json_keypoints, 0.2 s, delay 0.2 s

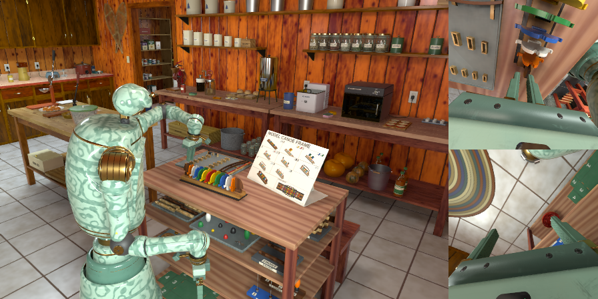R 372 -296 617, 0 0 -100, 0 100 0, 110. L 380 308 928, -16 14 -98, -68 -73 0, 15. Base. Camera 307 -1350 1569, 15 93 -34, 99 -15 0
{"right": {"points": [371.7, -295.5, 737.4, 371.7, -360.6, 617.5, 371.7, -230.6, 617.4]}, "left": {"points": [398.6, 290.2, 1045.0, 367.9, 294.5, 927.8, 391.9, 320.5, 927.8]}, "base": [0.0, 0.0, 0.000]}

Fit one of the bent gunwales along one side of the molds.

{"right": {"points": [371.8, -295.2, 737.4, 371.7, -360.3, 617.4, 371.8, -230.3, 617.3]}, "left": {"points": [455.3, 326.9, 1054.3, 431.2, 316.9, 935.8, 443.6, 350.1, 935.8]}}
